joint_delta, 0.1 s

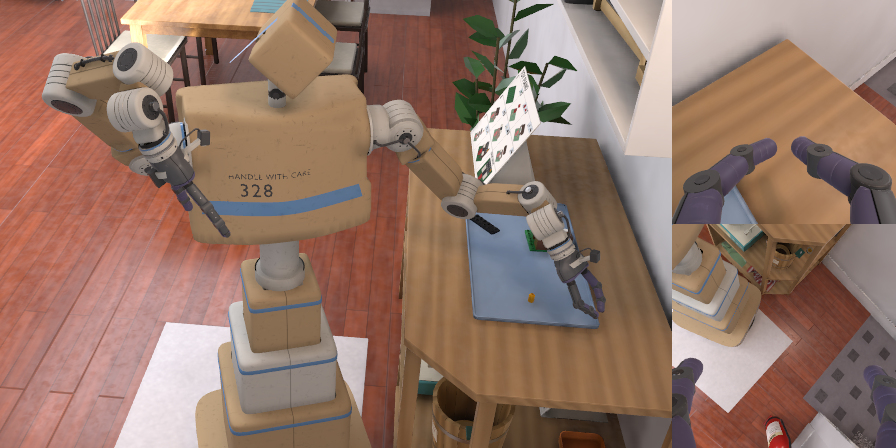R joints 150 28 -114 81 -84 62 122, 370 -194 1287, 2 40 -92, 92 36 18, 126, tips 0 -74 146, 0 74 147. L joints -7 36 48 96 -57 -52 150, 361 678 902, 57 41 -72, 56 -83 -3, 11, tips 0 14 146, 0 -13 147. Torso joints 528. Base. Camera 1528 -254 2058, -80 21 -57, 24 97 2

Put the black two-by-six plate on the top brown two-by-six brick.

L500495518517438537511500i500500500
